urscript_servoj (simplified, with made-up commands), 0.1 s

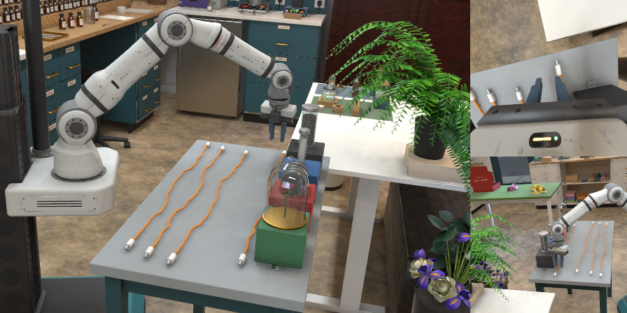R joints -7 40 79 12 56 -60, 702 121 68, 8 18 -98, 88 -48 -2, 26. Torso joints 362. Camera 290 -1605 687, 14 92 -37, 99 -13 6
servoj([-0.1301, 0.7011, 1.3751, 0.2020, 0.9711, -1.0450])
rq_move(194)
set_torso([0.362])

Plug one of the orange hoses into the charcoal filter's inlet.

servoj([-0.1088, 0.7800, 1.2760, 0.2346, 0.9968, -1.1936])
